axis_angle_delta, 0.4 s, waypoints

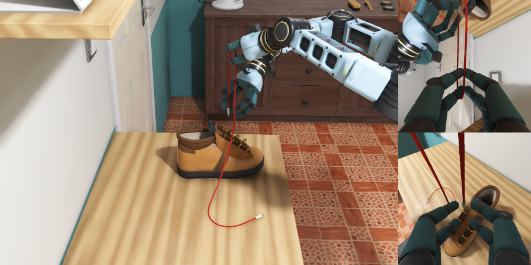R 578 -239 216, 55 50 -67, 67 -74 0, 19, tips 19 -17 131, 19 18 131, -19 17 131, -19 -17 131. L 590 -194 409, 50 -71 -50, 82 58 0, 0, tips 19 3 132, 19 -7 133, -19 -5 132, -19 6 132. Base. Camera 789 982 875, -8 -86 -51, -100 9 0

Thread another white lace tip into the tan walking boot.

right position: 0.2 0.2 -0.4; rotation: 0.77 -0.36 -0.52 0.5; gripper: 1.6; thumb: 0.0 0.3 0.0; index: 0.0 -0.3 0.0; middle: 0.0 -0.3 0.0; ring: 0.0 0.3 0.0
left position: -0.1 -0.1 0.0; thumb: 0.0 -1.3 -0.7; index: 0.0 2.0 -1.0; middle: 0.0 1.8 -1.0; ring: 0.0 -1.7 -1.0
base: 0.0 0.0 0.0
